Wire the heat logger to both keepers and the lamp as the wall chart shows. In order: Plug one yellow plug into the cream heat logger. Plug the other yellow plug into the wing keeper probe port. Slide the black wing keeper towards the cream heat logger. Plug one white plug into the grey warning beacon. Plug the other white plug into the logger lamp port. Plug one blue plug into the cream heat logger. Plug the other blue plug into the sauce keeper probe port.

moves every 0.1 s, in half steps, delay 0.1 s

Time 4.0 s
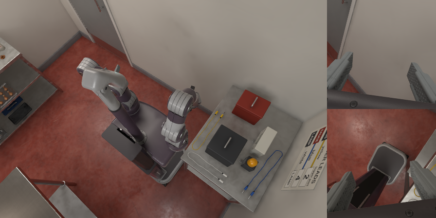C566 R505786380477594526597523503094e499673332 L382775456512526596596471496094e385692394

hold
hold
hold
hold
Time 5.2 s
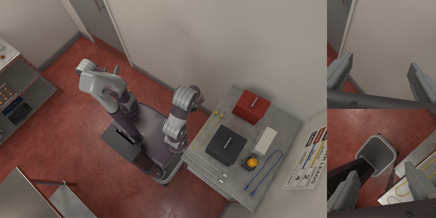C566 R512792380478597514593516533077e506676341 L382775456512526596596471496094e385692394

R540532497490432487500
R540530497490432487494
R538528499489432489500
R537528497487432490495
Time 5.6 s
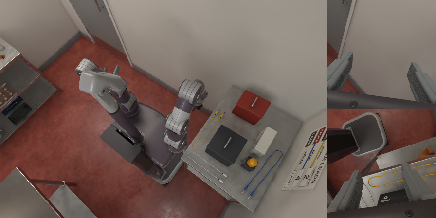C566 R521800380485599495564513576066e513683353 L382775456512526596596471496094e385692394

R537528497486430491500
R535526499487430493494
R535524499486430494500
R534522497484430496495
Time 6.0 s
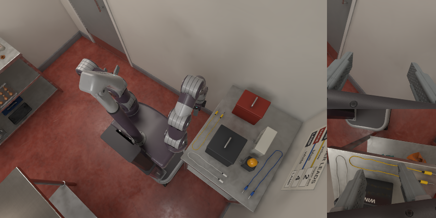C566 R529805380496598481521520596055e515688362 L382775456512526596596471496094e385692394

R534522497484430496500
R533522499483430497494
R533522499483430497500
R534522500482430499495
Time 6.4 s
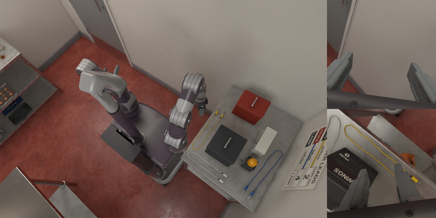C566 R535810379508595471479530593044e516693367 L382775456512526596596471496094e385692394

R534522500482432499500
R533520502479432498494
R533520502479430498500
R534520503477430500500
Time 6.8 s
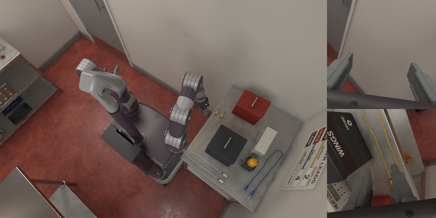C566 R542815380527590465435543562033e516700374 L382775456512526596596471496094e385692394

R533520502477432500500
R534520503476432501500
R533520504476432501500
R533520504475432500500
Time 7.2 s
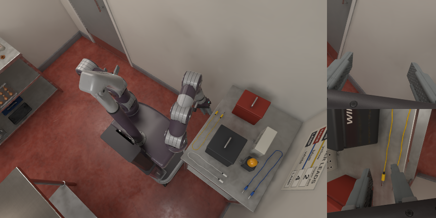C566 R549819381541585466416549523033e516705378 L382775456512526596596471496094e385692394

R533520504475432500500
R531520506475432500500
R532520507473434498500
R532522507473434498500
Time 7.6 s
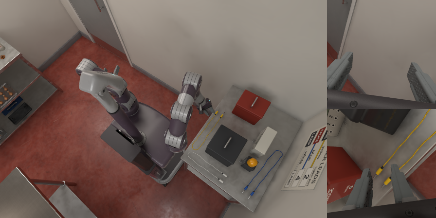C566 R556824382557578475419548466033e517712381 L382775456512526596596471496094e385692394

R532522507473434498500
R532524507473434498500
R532524507473434496500
R534524509473434496500
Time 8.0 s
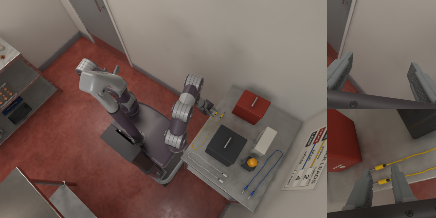C566 R562829384566574486441539429033e519717382 L382775456512526596596471496094e385692394

R534526509473434496500e533534496
R534528509473436496500e540536495
R535532510475436494500e542538492
R534534511476436493500
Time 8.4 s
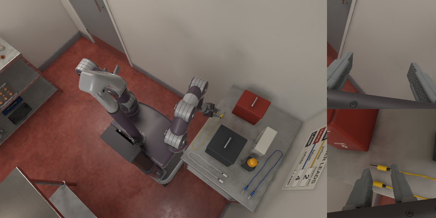C566 R571836387571570506488520403033e528726381 L382775456512526596596471496094e385692394

R532534510477438491500
R531536509479444493500e541540465 Le499500501
R527536507483454494500
R523534506489464494500
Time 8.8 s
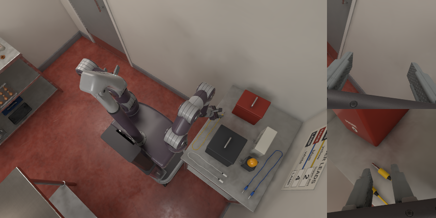C566 R577843389569569522527504404033e536735375 L382775456512526596596471496094e385692394

R517532503493476496500
R511532500
R504520499500496500500
hold
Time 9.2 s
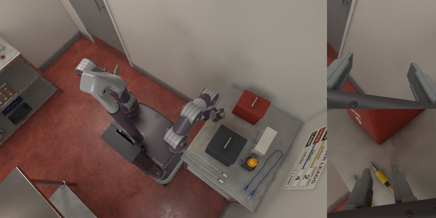C566 R580849390568568527537500407033e540741373 L382775456512526596596471496094e385692394

R499498499
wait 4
R501498499
hold
hold
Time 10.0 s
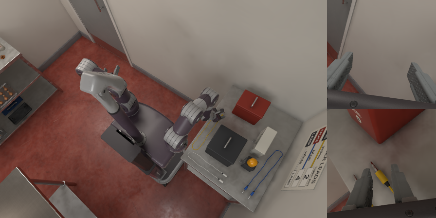C566 R580849390568568527537500407033e540742373 L382775456512526596596471496094e385692394

R500498497
hold
R503506500
R507520504
R510530504e496532493 Le499500501
R508534503e492534489 Le497500503
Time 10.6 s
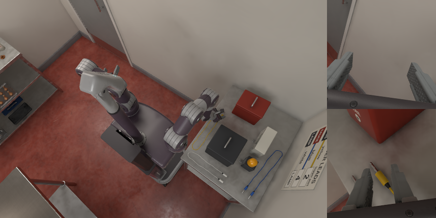C566 R581853390568568527537500407033e540745373 L382775456512526596596471496094e385692394

R504528501e493530490 Le497500503
R501520499e494522494 Le497500503
R500512497e497514497
Re499506499
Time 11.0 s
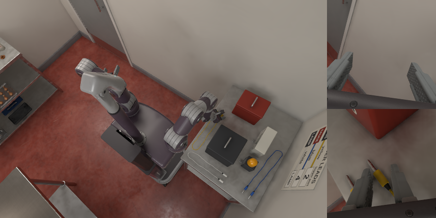C566 R582858391568568527537500407033e539750371 L382775456512526596596471496094e384691394

hold
R500500500
hold
R499498499500500500467
R500498497
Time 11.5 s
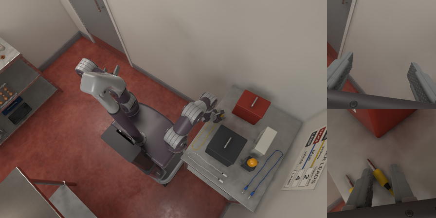C566 R582858391568568527537500407030e539751371 L382775456512526596596471496094e384691394

hold
hold
R500494500
R500488500
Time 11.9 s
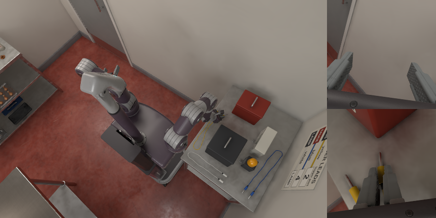C566 R582858391568568527537500407013e539750371 L382775456512526596596471496094e384692394

R499476499e492478494
R500466497e487468487 Le504500499
R500462497e486464486
R501462499e486466486
